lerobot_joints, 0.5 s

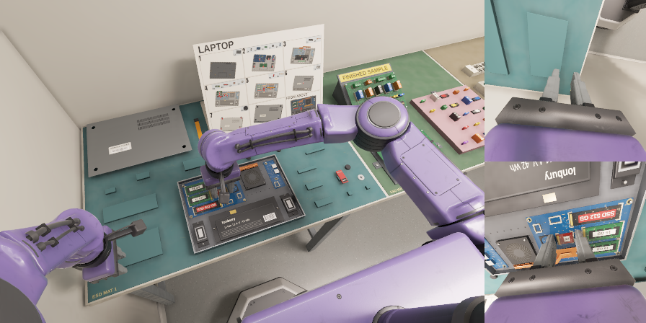R joints 99 -3 72 77 -51 -88 102, 459 104 26, 0 0 -100, -2 100 0, 38. L joints 170 13 -27 135 -5 -35 81, 329 390 73, 0 0 -100, -100 0 0, 25. Torso joints 723. Base. Camera 123 174 712, 50 -19 -84, -33 -95 2
{"right_j1.pos": 98.6, "right_j2.pos": -2.7, "right_j3.pos": 71.9, "right_j4.pos": 77.1, "right_j5.pos": -51.2, "right_j6.pos": -88.3, "right_j7.pos": 101.7, "right_grip.pos": 41, "left_j1.pos": 169.5, "left_j2.pos": 12.9, "left_j3.pos": -27.0, "left_j4.pos": 135.2, "left_j5.pos": -4.5, "left_j6.pos": -34.8, "left_j7.pos": 81.3, "left_grip.pos": 26, "t1.pos": 722.9, "forward.pos": 0.0, "left.pos": 0.0, "turn_left.pos": 0.0}

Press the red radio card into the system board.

{"right_j1.pos": 99.2, "right_j2.pos": -2.6, "right_j3.pos": 72.0, "right_j4.pos": 77.4, "right_j5.pos": -50.5, "right_j6.pos": -88.6, "right_j7.pos": 101.8, "right_grip.pos": 35, "left_j1.pos": 169.5, "left_j2.pos": 12.9, "left_j3.pos": -27.0, "left_j4.pos": 135.2, "left_j5.pos": -4.5, "left_j6.pos": -34.8, "left_j7.pos": 81.3, "left_grip.pos": 26, "t1.pos": 722.9, "forward.pos": 0.0, "left.pos": 0.0, "turn_left.pos": 0.0}
